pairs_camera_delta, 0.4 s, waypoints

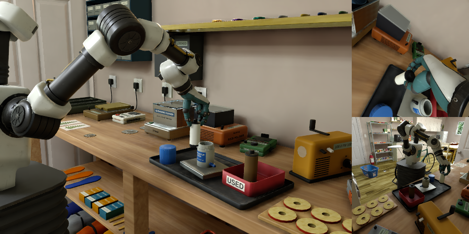R 69 21 1159, -1 98 22, 84 -11 53, 30, tips 16 26 123, 24 71 125, 7 71 124, -10 42 57, -22 41 52. Base. Camera 1307, 1 -98 -22

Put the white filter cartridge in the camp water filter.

position x=+10 y=-51 z=-57 rotation rx=-0.1 ry=+8.3 rz=+1.9 grip=-15 thumb thumb_x=+4 thumb_y=+36 thumb_z=-15 index index_x=-2 index_y=-20 index_z=-6 middle middle_x=-1 middle_y=-19 middle_z=-7 ring ring_x=+0 ring_y=+0 ring_z=+0 little little_x=+0 little_y=+0 little_z=+0 | base forward=+1 left=+1 turn_left=+0.0
